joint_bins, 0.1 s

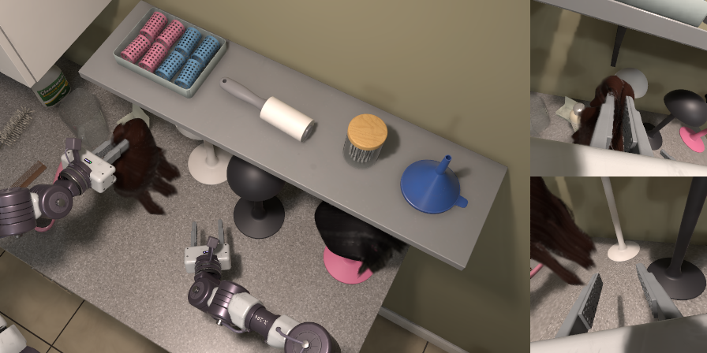R joints 102 19 -112 117 -20 -54 125, 595 95 137, 76 54 -36, 58 -82 0, 56. L joints 141 59 -104 120 -64 -24 144, 606 297 394, 95 -4 -30, -5 -100 -1, 14. Torso joints 696. Camera 242 -297 1473, 37 22 -90, 50 -87 -1

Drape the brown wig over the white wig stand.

124 120 128 110 134 134 124 137 128 124 127 128 124 123 135 21 128
